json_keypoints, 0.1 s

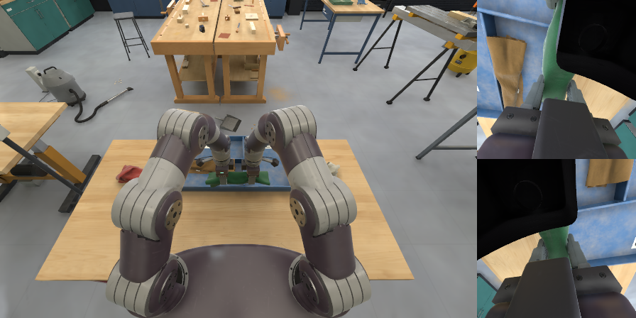R 474 -57 956, 1 0 -100, 100 1 1, 42. L 473 66 957, -1 0 -100, -100 -1 1, 46. Base. Head 0 52. Camera 20 1 1675, 61 0 -79, 0 -100 0
{"right": {"points": [472.7, -57.5, 1076.0, 442.7, -57.8, 955.7, 504.8, -57.0, 956.2]}, "left": {"points": [474.3, 66.2, 1076.6, 440.0, 65.8, 956.9, 506.3, 66.2, 956.3]}, "base": [0.0, 0.0, 0.000], "head": [0.000, 0.909]}

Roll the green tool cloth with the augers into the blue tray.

{"right": {"points": [471.8, -57.8, 1076.8, 446.2, -57.9, 956.6, 499.3, -57.3, 957.0]}, "left": {"points": [473.1, 65.2, 1077.5, 443.8, 64.7, 957.7, 500.5, 65.1, 957.3]}, "base": [1.1, 1.2, 0.000]}
